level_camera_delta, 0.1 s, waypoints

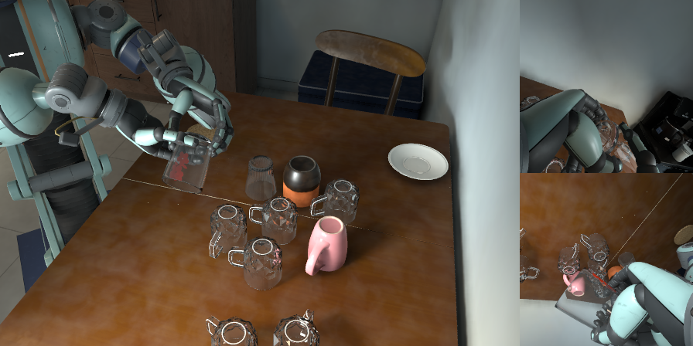R -115 459 606, 96 10 -25, 5 86 51, 53, tips 15 14 125, 21 82 125, 4 81 125, -12 76 122. L -113 450 610, -11 49 -86, -99 -3 11, 54, tips 14 -9 124, 21 -78 125, 4 -80 126, -13 -74 121. Camera 731, 0 65 76, 100 1 0

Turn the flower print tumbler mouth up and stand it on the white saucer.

R499500501501500499486t503537490i500476496m500488498r500500500 L500499500500500500487t501500500i500499500m500499500r499500500
